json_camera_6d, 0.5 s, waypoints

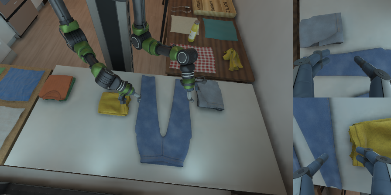R -91 17 854, 16 49 85, -98 -1 19, 69, tips 0 -43 145, 12 42 146, -12 43 146. L 263 -18 811, 42 51 75, -30 86 -42, 60, tips 0 39 146, 12 -38 147, -12 -38 147. Base. Camera 838, 3 -48 -88
{"right": {"position": [-0.091, 0.017, 0.854], "rotation": [-0.099, 0.869, -0.484, -0.982, -0.009, 0.186], "gripper": 0.069, "thumb": [0.000, -0.043, 0.145], "index": [0.012, 0.042, 0.146], "middle": [-0.012, 0.043, 0.146]}, "left": {"position": [0.263, -0.018, 0.811], "rotation": [0.855, 0.050, -0.516, -0.301, 0.858, -0.416], "gripper": 0.060, "thumb": [0.000, 0.039, 0.146], "index": [0.012, -0.038, 0.147], "middle": [-0.012, -0.038, 0.147]}, "base": [0.000, 0.000, 0.000]}

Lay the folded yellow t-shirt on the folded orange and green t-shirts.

{"right": {"position": [-0.238, -0.018, 0.818], "rotation": [-0.099, 0.871, -0.482, -0.995, -0.102, 0.020], "gripper": 0.070, "thumb": [0.000, -0.044, 0.145], "index": [0.012, 0.043, 0.146], "middle": [-0.012, 0.042, 0.146]}, "left": {"position": [0.263, -0.018, 0.810], "rotation": [0.855, 0.050, -0.516, -0.301, 0.858, -0.416], "gripper": 0.060, "thumb": [0.000, 0.039, 0.146], "index": [0.012, -0.038, 0.147], "middle": [-0.012, -0.038, 0.147]}, "base": [0.000, 0.000, 0.000]}
